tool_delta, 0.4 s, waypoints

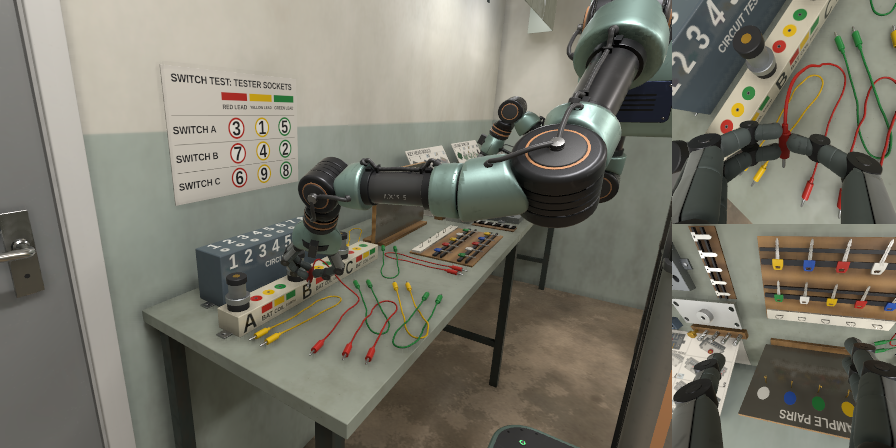R 466 196 1283, -25 89 37, -54 19 -82, 126, tips 0 -75 146, 12 74 147, -12 74 147. L -49 313 720, -15 87 47, 97 22 -9, 4, tips 0 11 129, 12 -10 131, -12 -10 130. Base. Camera 420, 0 28 96, 100 -1 0

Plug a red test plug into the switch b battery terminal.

R500500500500500500500 L551508514541539474496t500485490i500513492m500512493 B500500500
